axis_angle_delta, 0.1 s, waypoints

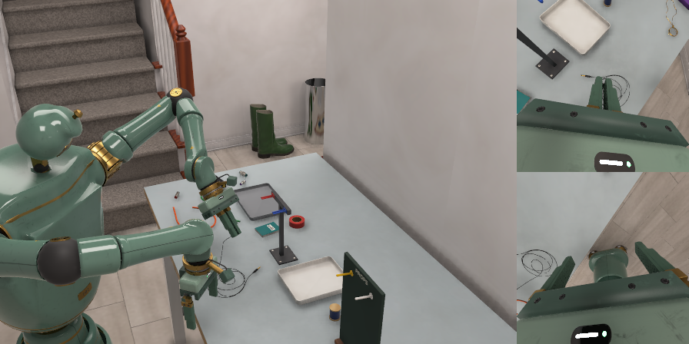R 563 -52 135, 0 0 -100, 0 -100 0, 110. L 520 251 148, 59 -21 -78, -33 -94 0, 5. Camera 1071 -931 1040, -33 82 -47, 93 36 -3

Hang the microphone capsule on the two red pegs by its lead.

right position: 0.0 -0.1 0.0
left position: -0.1 2.1 1.9; rotation: -0.10 -0.44 0.90 15.6
